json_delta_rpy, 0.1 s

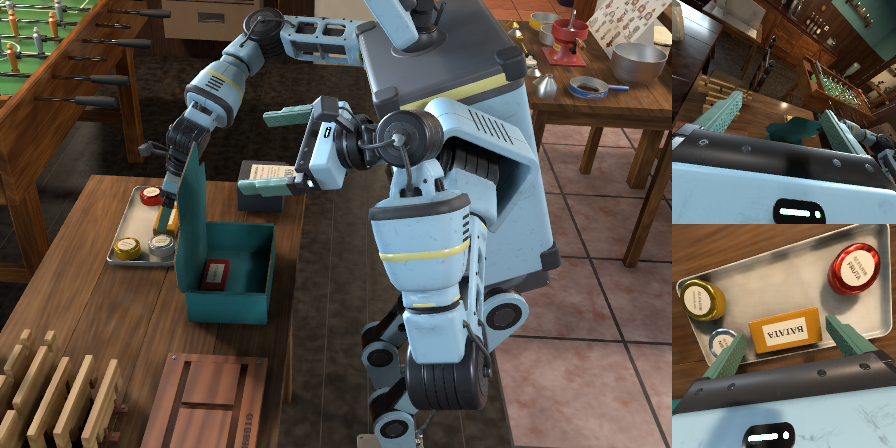R 584 -186 46, 31 -3 -95, -8 -100 0, 110. L 354 354 517, 87 -38 -31, -26 -90 35, 110. Base. Camera 338 1187 1002, -9 -81 -59, -100 7 4

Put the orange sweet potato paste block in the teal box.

{"right": {"position": {"x": 0.5, "y": -0.3, "z": -5.3}}}
